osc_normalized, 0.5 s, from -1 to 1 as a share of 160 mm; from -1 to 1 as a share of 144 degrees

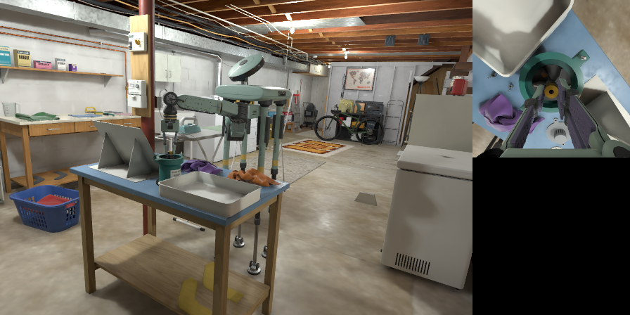R 789 -21 170, 0 0 -100, 69 -72 0, 22. Base. Camera 1850 1000 478, -83 -50 -22, -53 85 5

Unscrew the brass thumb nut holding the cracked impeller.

[0.001, -0.004, 0.002, 0.000, 0.000, 0.417, 1.00, 0.000, 0.000, 0.000]
